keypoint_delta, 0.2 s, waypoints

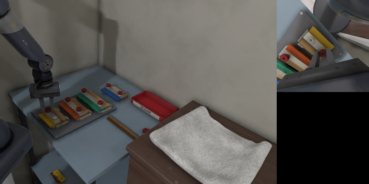R -333 595 742, 0 100 0, -95 0 -33, 24. Camera 652, 6 53 84, 99 -10 0

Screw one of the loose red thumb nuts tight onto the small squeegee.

R499500500514500504486500494
